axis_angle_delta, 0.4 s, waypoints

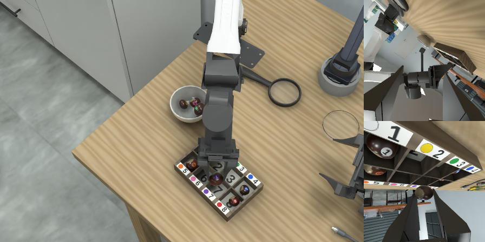R 427 -86 60, 59 38 -72, -55 83 -1, 31. L 274 103 117, 3 -96 -27, 86 16 -48, 75. Camera 819 168 1093, -38 -34 -86, -60 80 -4

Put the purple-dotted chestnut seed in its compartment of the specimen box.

right position: 0.3 0.3 -0.2; rotation: 0.78 -0.13 0.61 0.4; gripper: 2.9
left position: 0.0 0.0 0.0
